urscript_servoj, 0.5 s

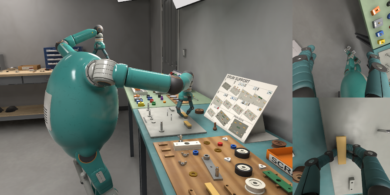R joints 75 36 -59 68 -103 93 63, 541 -148 23, -7 2 -100, -94 33 7, 15, tips 0 -15 143, 12 16 146, -12 16 146. L joints 101 121 -72 101 -70 111 -44, 258 542 326, -1 2 -100, 65 -76 -2, 126, tips 0 75 145, 12 -74 147, -12 -74 147. Torso joints 487. Base. Camera -332 -1211 469, 48 84 -24, 87 -50 -2
servoj([1.3025, 0.6308, -1.0257, 1.1788, -1.7893, 1.6212, 1.0917]) # right
rq_move(226) # right
set_thumb([0.000, -0.015, 0.143]) # right
set_index([0.012, 0.016, 0.146]) # right
set_middle([-0.012, 0.016, 0.146]) # right
servoj([1.7621, 2.1054, -1.2650, 1.7624, -1.2167, 1.9428, -0.7601]) # left
rq_move(0) # left
set_thumb([0.000, 0.075, 0.145]) # left
set_index([0.012, -0.074, 0.147]) # left
set_middle([-0.012, -0.074, 0.147]) # left
set_torso([0.487])
set_base([0.000, 0.000, 0.0000])

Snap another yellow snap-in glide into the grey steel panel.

servoj([1.3075, 0.6374, -1.0260, 1.1906, -1.7875, 1.6253, 1.0997]) # right
rq_move(254) # right
set_thumb([0.000, 0.022, 0.117]) # right
set_index([0.012, -0.017, 0.129]) # right
set_middle([-0.012, -0.017, 0.128]) # right
servoj([1.7684, 2.1101, -1.2567, 1.7621, -1.2151, 1.9483, -0.7603]) # left
set_torso([0.486])
